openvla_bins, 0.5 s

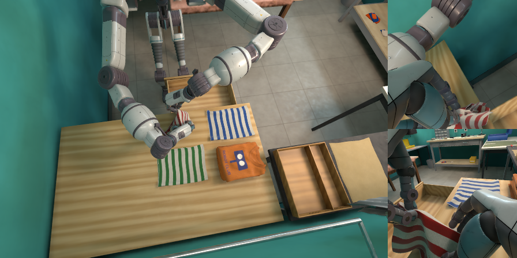R -77 -22 1010, -17 -27 95, 97 -22 11, 52, tips 21 22 153, 30 94 155, 6 94 155. L -100 -122 966, -3 33 94, 99 -14 8, 0, tips 21 -46 154, 30 -64 154, 6 -61 155. Base. Camera 1814, 3 -33 -94

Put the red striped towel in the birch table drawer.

128 128 129 128 128 128 87 128 134 128 128 124 128 128 124 128 128 128 128 128 128 128 0 128 128 128 128 128 128 128 128 128 128 128 128
